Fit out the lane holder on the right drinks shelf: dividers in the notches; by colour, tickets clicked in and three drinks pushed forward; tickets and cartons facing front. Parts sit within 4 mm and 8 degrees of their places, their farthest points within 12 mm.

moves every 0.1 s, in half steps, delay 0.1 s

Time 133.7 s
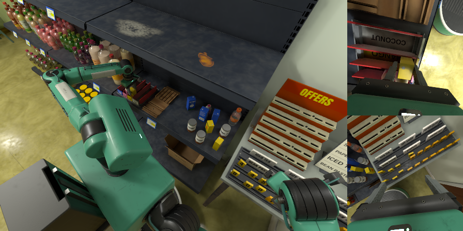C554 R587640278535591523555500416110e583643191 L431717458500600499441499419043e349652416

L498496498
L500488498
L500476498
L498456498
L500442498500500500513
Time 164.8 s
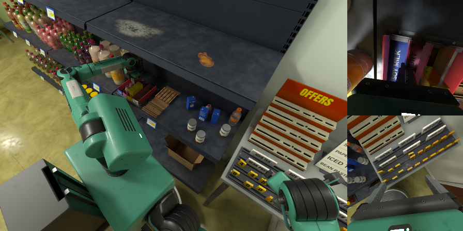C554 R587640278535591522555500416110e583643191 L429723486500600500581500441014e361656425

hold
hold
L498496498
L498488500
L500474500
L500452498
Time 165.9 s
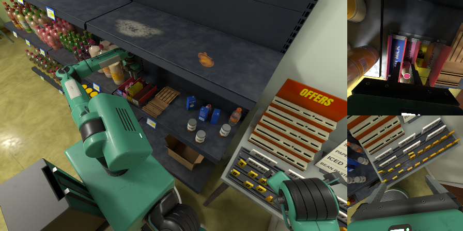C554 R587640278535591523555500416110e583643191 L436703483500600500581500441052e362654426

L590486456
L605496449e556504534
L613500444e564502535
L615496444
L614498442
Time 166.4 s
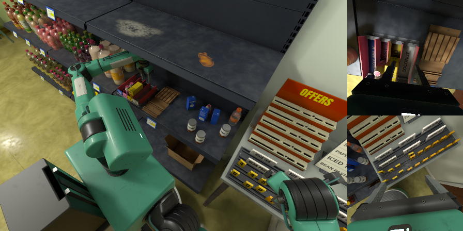C554 R587640278535591523555500416110e583643191 L462702471500600500581500441052e377656435

L616498441
L617498443
L615498444e597502526
L615498444
L615498444
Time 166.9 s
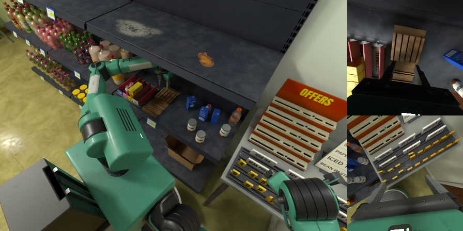C554 R587640278535591523555500416110e583643191 L493702456500600499581500441052e403657443

L615498444
L615498444
L615498444e618496495
L615498444
L613498444
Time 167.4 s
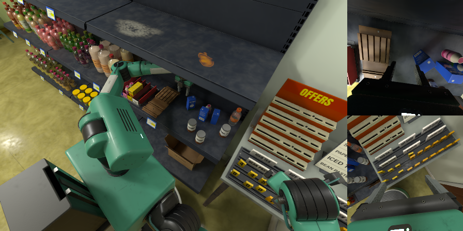C554 R587640278535591523555500416110e583643191 L525702441499600499581500441052e434658443

L613498444
L613498444
L607498448e612494458
L590500456e590490460
L569506465
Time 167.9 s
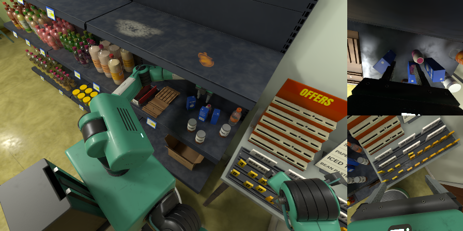C554 R587640278535591523555500416110e583643191 L555702428499600499581500441052e463657433

L544514479
L523514490
L506510495
hold
hold
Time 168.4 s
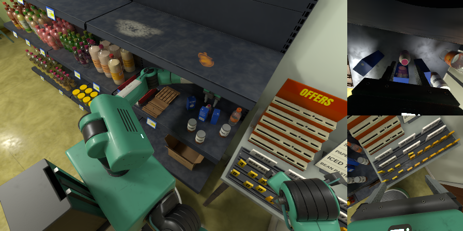C554 R587640278535591523555500416110e583643191 L562705424500600499581500441052e470658430

hold
hold
L496500502
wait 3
L498498500500492500500
L496498500500484500500
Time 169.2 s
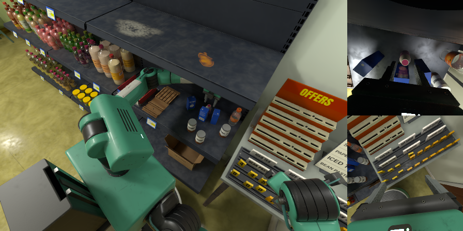C554 R587640278535591523555500416110e583643191 L562705425500600499582500443052e470658430

L496498500500472500500
L498500500500466500500
L498512498500472500500
L498526498500484500500
L498544500
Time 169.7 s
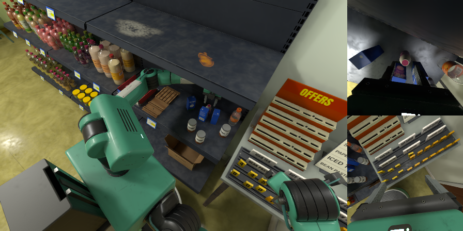C554 R587640278535591523555500416110e583643191 L562708424500600499593500464052e470660430

L498554500e500526496
L496546500e500518498
L496526500500500498482
L498510500
hold
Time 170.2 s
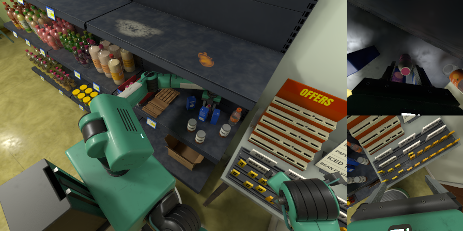C554 R587640278535591523555500416110e583643191 L561718425500600499593500464040e469665430

hold
hold
L498498498500500500495
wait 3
L498488500
L498474500
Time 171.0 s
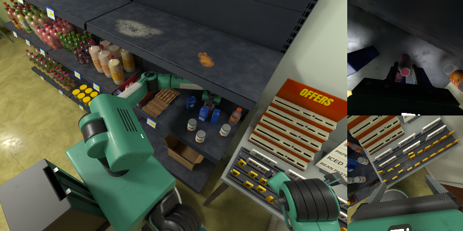C554 R587640278535591523555500416110e583643191 L562717425500600499593500464037e469664430

L498450500
L496428500
L494412503
L490408503e502450502
L477412510500498500500
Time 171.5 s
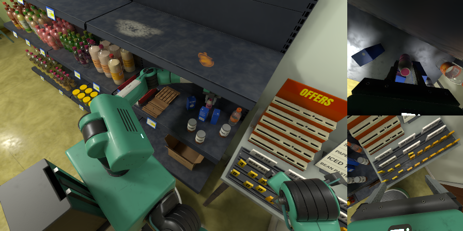C554 R587640278535591523555500416110e583643191 L561697425500600499593500464037e469655430

L456420519
L429444534500496500500
L406468544500494500500
L391486552500494500500
L383496555500494500500e393506537
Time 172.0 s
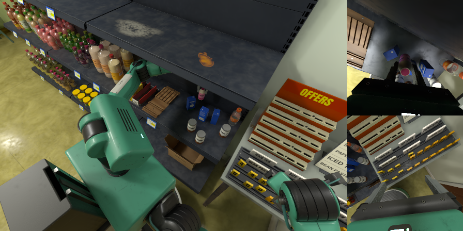C554 R587640278535591523555500416110e583643191 L538686436501600500595499468037e451651439

Re502500502 L381500555498492502500e388504528
L381500557498492502500e390506522
L381500557500494500500e389510516
L381496557500494500500e388506508
L381498555500492500500e392502501
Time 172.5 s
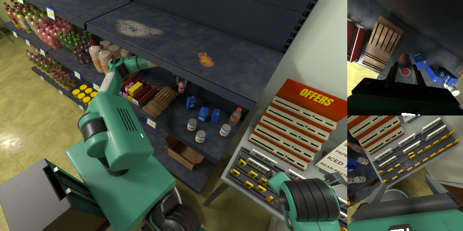C554 R587640278535591523555500416110e583643191 L506686451501600499597499475037e419653444

L381500555500492502500e395502495
L381500555500494502500e398502489
L383500555498494500500e402502482
L383498557500492500500e405498478
L381498557500492500500
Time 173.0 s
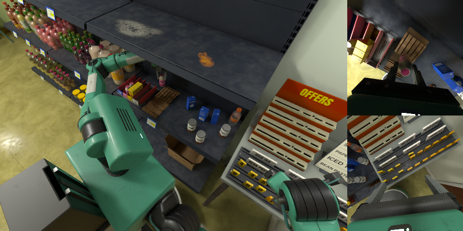C554 R587640278535591523555500416110e583643191 L478687464500600499598499481037e391653440

L381498555500494500500
L381498555500494502500
L385498554500492502500
L391498552500492500500
L406500544500494500500
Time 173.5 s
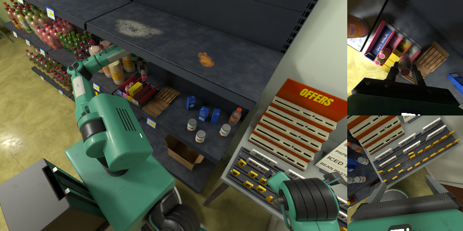C554 R587640278535591523555500416110e583643191 L444687480501600499599499488037e370653431

L425504534
L452518521502498502500
L473536511
L488552503500498500500
L496558500
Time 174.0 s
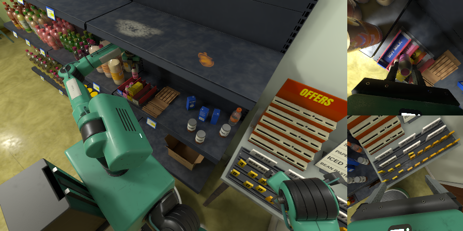C554 R587640278535591523555500416110e583643191 L434694484500600499599500490037e363654427

L500546498
L500526498
L500508498
hold
L500498498
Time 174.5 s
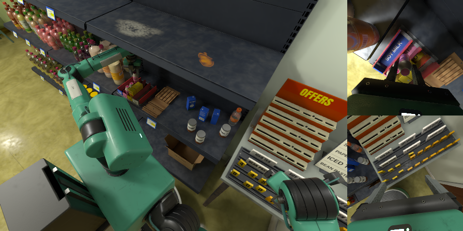C554 R587640278535591523555500416110e583643191 L434702484500600499599500490037e363655427

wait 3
L500496496
L502496496
hold
hold
L500498498
hold
L498502496
L497508492
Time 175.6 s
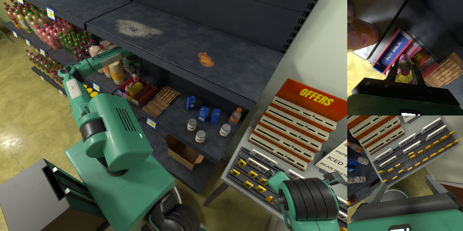C554 R587640278535591523555500416110e583643191 L434702484500600499599500490037e363655427

L497514492502500500500
L497518494
L495526494
L495540492
L495546492
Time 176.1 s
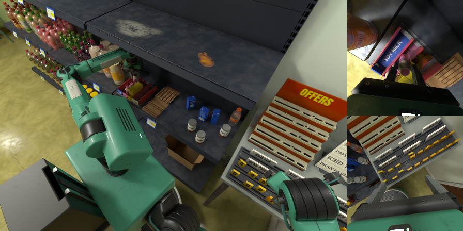C554 R587640278535591523555500416110e583643191 L434708483500600500599500490037e361655425

L495542494
L498532496
L498518498
L500508498
hold
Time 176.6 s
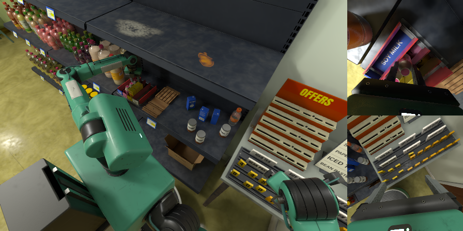C554 R587640278535591523555500416110e583643191 L433717482500600500599500490037e360656425

hold
L500500500500500500510
L500500500500500500506
hold
hold
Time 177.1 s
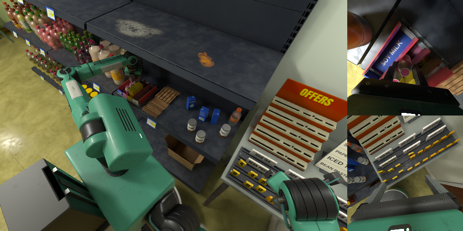C554 R587640278535591523555500416110e583643191 L433717482500600500599500490043e361656425

L498490498
L498482498
L500464498
L500444498
L503440494
